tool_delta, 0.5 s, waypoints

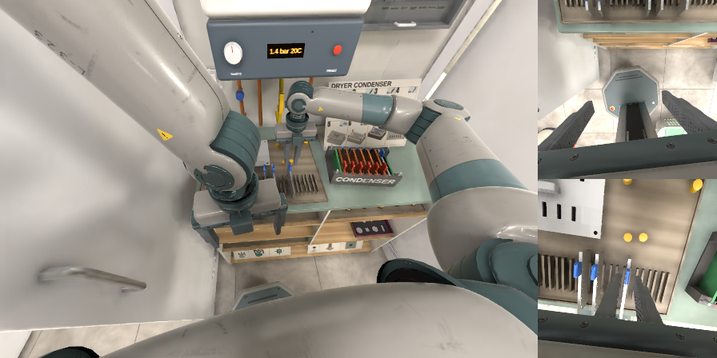R 86 522 480, 0 100 0, 100 0 9, 24. L -49 401 145, 0 100 0, 97 0 22, 128. Camera 634, 0 80 60, 100 0 0

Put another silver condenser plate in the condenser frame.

R500500530500500499500 L500499500500500500500
